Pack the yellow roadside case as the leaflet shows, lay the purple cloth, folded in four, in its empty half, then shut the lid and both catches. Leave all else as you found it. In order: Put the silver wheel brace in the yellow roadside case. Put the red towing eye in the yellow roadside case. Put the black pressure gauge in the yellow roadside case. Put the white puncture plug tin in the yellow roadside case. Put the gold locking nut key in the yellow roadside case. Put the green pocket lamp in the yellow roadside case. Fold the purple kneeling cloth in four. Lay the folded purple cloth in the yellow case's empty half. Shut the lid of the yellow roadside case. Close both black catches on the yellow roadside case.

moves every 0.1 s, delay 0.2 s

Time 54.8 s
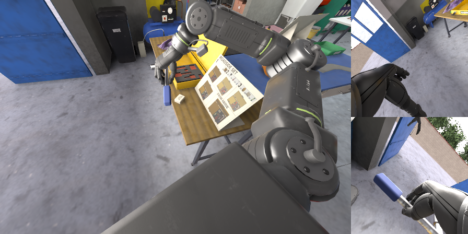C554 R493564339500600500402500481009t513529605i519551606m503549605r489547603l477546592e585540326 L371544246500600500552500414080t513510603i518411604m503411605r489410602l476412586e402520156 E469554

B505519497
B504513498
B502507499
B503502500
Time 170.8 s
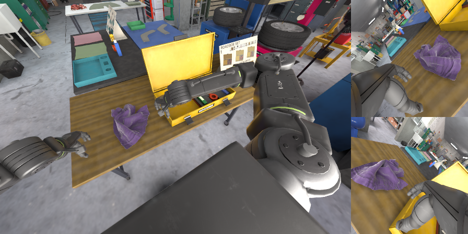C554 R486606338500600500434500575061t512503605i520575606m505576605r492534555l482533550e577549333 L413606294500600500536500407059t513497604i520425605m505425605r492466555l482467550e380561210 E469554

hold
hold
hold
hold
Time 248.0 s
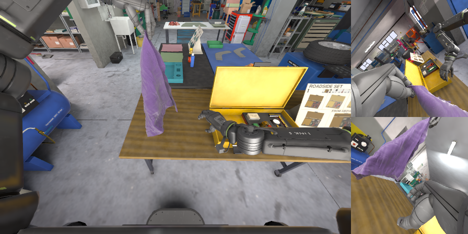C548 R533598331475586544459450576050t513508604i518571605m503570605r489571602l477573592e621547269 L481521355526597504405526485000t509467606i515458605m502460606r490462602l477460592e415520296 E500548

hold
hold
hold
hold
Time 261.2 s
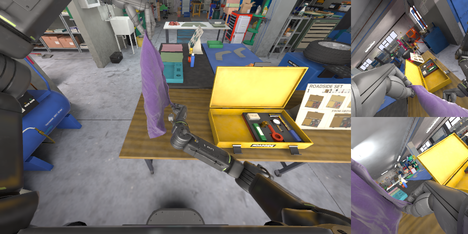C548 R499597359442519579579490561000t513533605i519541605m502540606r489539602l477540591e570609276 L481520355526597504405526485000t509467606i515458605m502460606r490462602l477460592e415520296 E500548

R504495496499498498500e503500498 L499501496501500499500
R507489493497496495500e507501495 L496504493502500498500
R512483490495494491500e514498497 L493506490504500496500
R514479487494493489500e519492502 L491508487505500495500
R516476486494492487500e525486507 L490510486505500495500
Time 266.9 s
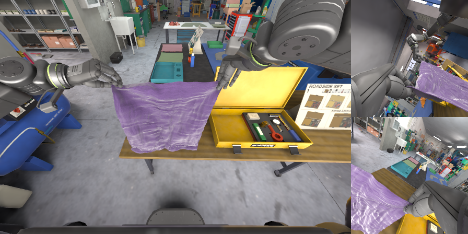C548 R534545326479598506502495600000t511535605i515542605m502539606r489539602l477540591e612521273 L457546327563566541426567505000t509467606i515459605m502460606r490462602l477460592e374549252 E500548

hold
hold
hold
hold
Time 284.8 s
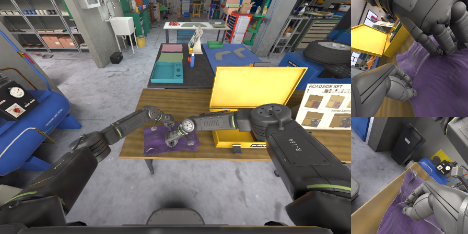C548 R496648332500600500400500496000t512531604i518544605m504543605r489540603l476540592e574565305 L491647366497598521401500484002t513468605i517450605m504457606r489460602l476458592e429588296 E500548

hold
hold
hold
hold
hold
hold
L499502499
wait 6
R500492498 L499494499
R500482498 L499485499
R499467499 L499470499m500508496
R498456499500501500500e506470503 L498458499
R492449500i499490496e501464504 L494450500
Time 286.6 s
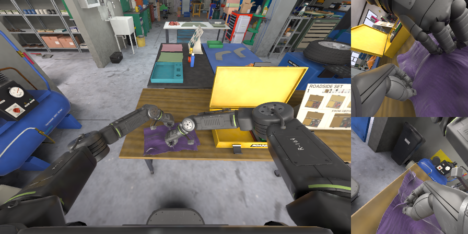C548 R496645331500600500400500496000t512531604i518544605m504543605r489540602l476540592e574563304 L491645365497598521401500484000t513467605i517452605m504456607r489460602l476458592e428587295 E500548

R484446502501502500500 L488447501500501500500
R472446504502504500500 L477445504500502500500
R461445506502505500500 L467444507501504500500
R454445507503506500500 L461443509501505500500
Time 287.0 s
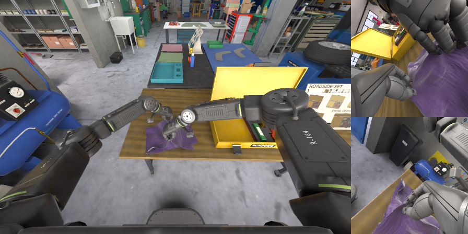C548 R492629332500600501400500497000t512531604i518544605m504543605r489539602l476540592e575552306 L489629366497598521401500485000t513467605i517452605m503457607r489460602l476458592e423582297 E500548

R451445508503506500500e460464504 L458443509502505500500
R452447507503506500500 L459445508502505500500
R456450507503506500500 L461449508501504501500
R464459505503505501500 L469459506501503501500e490477502
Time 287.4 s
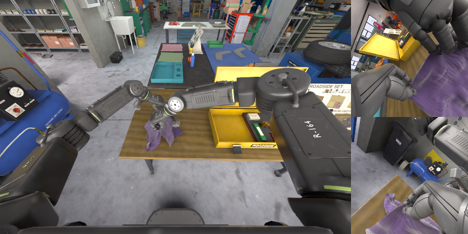C548 R478611335501600504400500504000t512531604i518544605m504543605r489539602l476540592e566540307 L477611369498597523401500490000t513467605i517452605m503457607r489460602l476458592e416574297 E500548

R475469504 L478469505
R486481502502502501500 L488482502500502500500
R494491500 L495491500500501500500
hold
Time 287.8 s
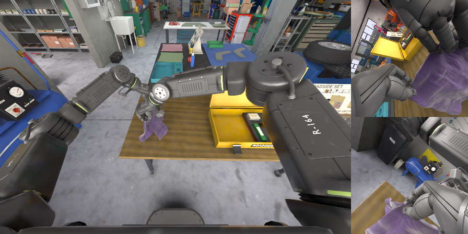C548 R467598337501600506400500509000t512531604i518544605m504543605r489539602l476540592e556531307 L467598372498597524400500493000t513467605i517452605m503457607r489460602l476458592e411567297 E500548

hold
hold
L501499499
hold
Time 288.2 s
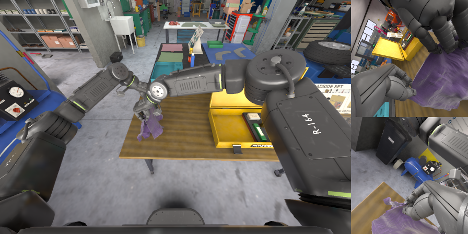C548 R465597337500600507400500509000t512531604i518544605m504543605r489539602l476540592e554530307 L466597372499597524400500494000t513467605i517452605m503457607r489460602l476458592e410565297 E500548

hold
hold
hold
hold
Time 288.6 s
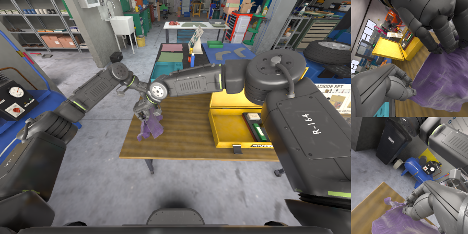C548 R465597337500600507400500509000t512531604i518544605m504543605r489539602l476540592e554530307 L466597372499597524400500494000t513467605i517452605m503457607r489460602l476458592e411565297 E500548

hold
hold
hold
hold
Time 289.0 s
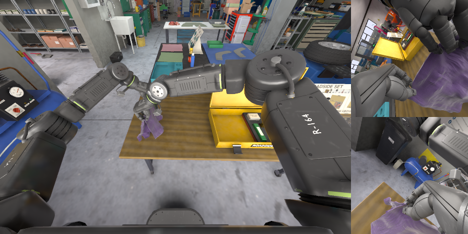C548 R465597337500600507400500509000t512531604i518544605m504543605r489539602l476540592e554530307 L466597372499597524400500494000t513467605i517452605m503457607r489460602l476458592e411565297 E500548

hold
hold
hold
hold
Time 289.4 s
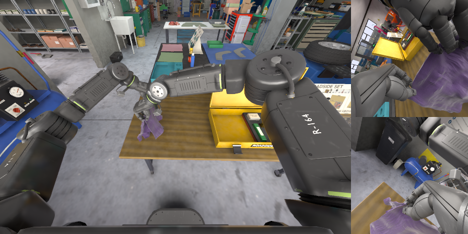C548 R465597337500600507400500509000t512531604i518544605m504543605r489539602l476540592e554530307 L466597372499597524400500494000t513467605i517452605m503457607r489460602l476458592e411565297 E500548

hold
hold
hold
hold
hold
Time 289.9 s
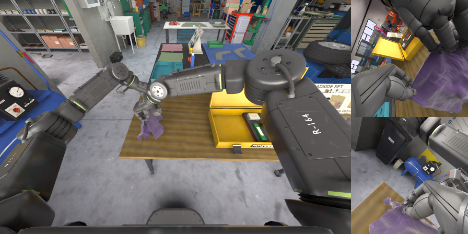C548 R465597337500600507400500509000t512531604i518544605m504543605r489539602l476540592e554530307 L466597372499597524400500494000t513467605i517452605m503457607r489460602l476458592e411565297 E500548

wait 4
Lt501488495i500502499m500503498r500495501l499496501
R501498499 L501498498t500507500i500488501m499486500r499480502l498485503
Lt499526500i500476501m500474500r498468501l498473501
Lt499532500i500476500m500473499r500471499l501472498
Lt500523500m501484499r501483498
L501499499m501490498r502493498l502490497
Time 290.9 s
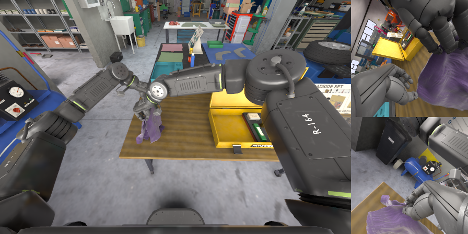C548 R465597337500600507400500509000t512531604i518544605m504543605r489539602l476540592e554530307 L466597372499597524400500494032t513481605i517435606m503438607r488436605l474437594e410565297 E500548

Lm500495499
Ll501498499
Ll501500500
R501498498 L501498499
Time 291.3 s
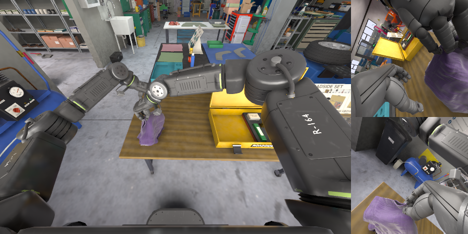C548 R465597337500600507400500509000t512531604i518544605m504543605r489539602l476540592e554530307 L466597372499597524400500494060t513497605i517424605m503425605r490424602l476423591e411565297 E500548

hold
R501497499 L501497498
hold
R501497499 L501497498l500499500
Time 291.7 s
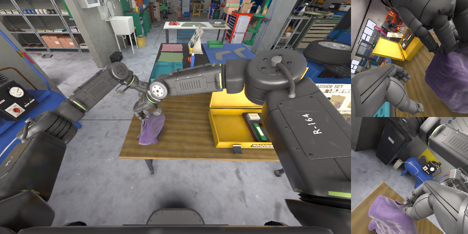C548 R465596337500600507400500509000t512531604i518544605m504543605r489539602l476540592e554530307 L466596372499597524400500494060t513497605i517424605m503424605r490424602l477423591e411565297 E500548

R505495500498502500500 L495496498500499499500
R510490502496506502500 L486495498499498498500
R518483505492511504500 L473492497499496496500
R526475508489517506500e526490496 L461489495498493494500e479496488
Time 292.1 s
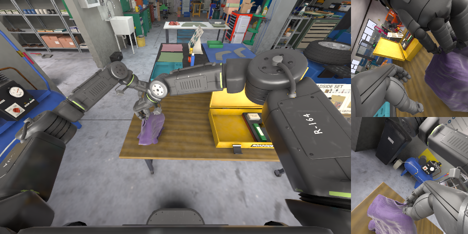C548 R466595338500600506401500510000t512531604i518544605m504543605r489539602l476540592e554530306 L465596372499597524400501493060t513497605i517424605m503424605r490424602l477422591e410565297 E500548

R533469511486521507500e532488494 L455485492497490491500e470492481
R537466513484524507500e535487491 L452483488497487489500e466492475
R539465513483525508500e536489490 L459482481496483486500
R540464513483525508500 L470481474496480484500
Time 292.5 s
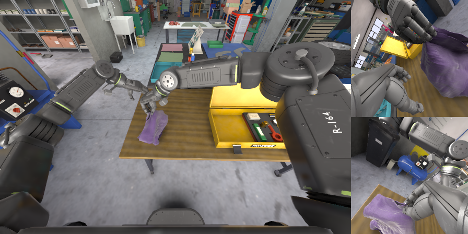C548 R474588340494600494404496529000t512531604i518544605m504543605r489539602l476540592e562526305 L453592370505598522401508485060t513497605i517424605m503424605r490424602l477422591e403564293 E500548

R540463513483525508500 L483482468495477483500
R540462513484524508500 L494482464495476482500
R536463512486523508500 L502483462495475482500
R533465511487520508500 L507484461495475482500
